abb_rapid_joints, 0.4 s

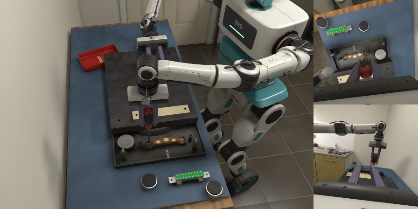R joints 92 58 -109 110 26 25 -124, 490 -28 226, 27 96 -5, 96 -27 0, 32. L joints 101 13 -92 39 -84 98 97, 625 175 170, 0 0 -100, 94 -34 0, 33. Torso joints 363. Base. Camera 901 807 1020, -30 -61 -74, -90 43 1
T_ROB_R: MoveAbsJ [92.2,57.6,-109.2,110.1,25.7,24.9,-124.4], vmax, fine, tool0;
T_ROB_R: g_MoveTo 32.0;
T_ROB_L: MoveAbsJ [100.6,13.0,-91.8,39.4,-83.6,98.2,97.2], vmax, fine, tool0;
T_ROB_L: g_MoveTo 32.6;
Set_torso [363.3];
Set_base [0.0,0.0,0.0];

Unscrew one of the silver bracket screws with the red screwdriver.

T_ROB_L: MoveAbsJ [100.3,13.2,-90.7,39.8,-84.7,98.9,42.2], vmax, fine, tool0;
T_ROB_L: g_MoveTo 18.5;
Set_base [0.0,-0.1,0.0];
